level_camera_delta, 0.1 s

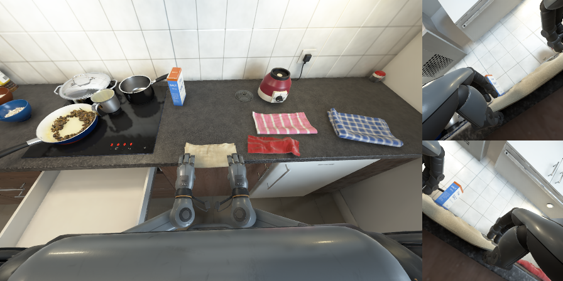R 88 582 290, -3 58 82, -1 -82 58, 26, tips 17 25 124, 25 66 125, 6 67 125, -14 67 121. L -89 583 289, -2 57 82, 1 82 -57, 30, tips 17 -22 123, 25 -68 125, 6 -69 125, -14 -67 121. Base. Head -2 55. Camera 1490, 0 82 57, 100 0 0

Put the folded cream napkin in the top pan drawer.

R500497499500500500493t500504500i500496500m500495500r500496500 L500498499500500500492t500496500i500505500m500505500r500505500 B500500500
